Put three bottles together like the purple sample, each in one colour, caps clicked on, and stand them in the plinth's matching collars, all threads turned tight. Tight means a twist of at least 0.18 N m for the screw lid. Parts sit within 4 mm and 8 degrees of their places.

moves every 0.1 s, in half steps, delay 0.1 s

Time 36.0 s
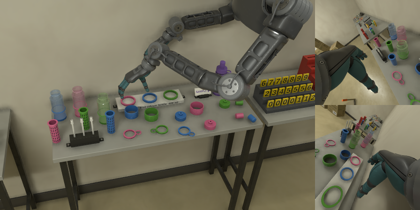C538 R502741659501600500404501473096t515488623i521606624m504606625r487607622e610675689 L478719560500600501596500527096t515512623i521394624m504394625r487393622e573675508

hold
R506498493 L509502498
R513496480500498500500 L524504495
R528492457500492500500 L552508489
R542488436500486500500 L578512483
R551488419500480500500 L597516479
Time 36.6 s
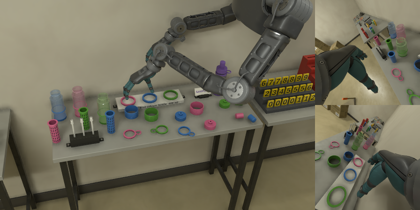C538 R508739651501600500405501468096t515488623i521606624m504606625r487607622e614675687 L488721558500600501596500527096t515512623i521394624m504394625r487393622e582678503

R555488414500478500500 L604518477e575510450
R555486412500476500500 L605518479e577504450
R556486410500476500500 L606518477e579498452
R555486414500476500500 L605518479e580494455
R555486414498478500500 L606518477e580488457
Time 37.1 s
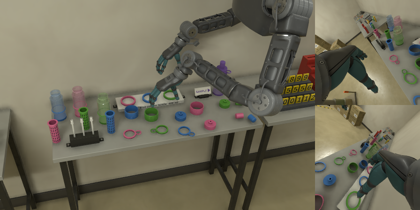C538 R521736629500600501414500450096t515488623i521606624m504606625r487607622e619673685 L514725552499600501596500527096t515512623i521394624m504394625r487393622e599679492

R557486415498478500500 L606518477e578480456
R554486416498480500500 L606518477e575474458
R542490434500486500500 L601518478e571470461
R529492453500492500500 L600518478e566464464
R516496475 L580514482
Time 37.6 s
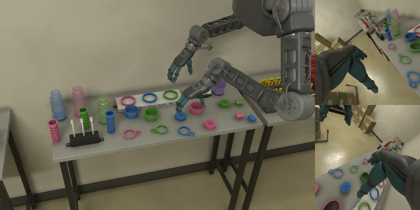C538 R535732609500600500423500436096t515488623i521606624m504606625r487607622e624673679 L543730546500600501596500527096t515512623i521394624m504394625r487393622e620673480

R506500491 L554510488
L528504496
L511502498498500500500
hold
hold
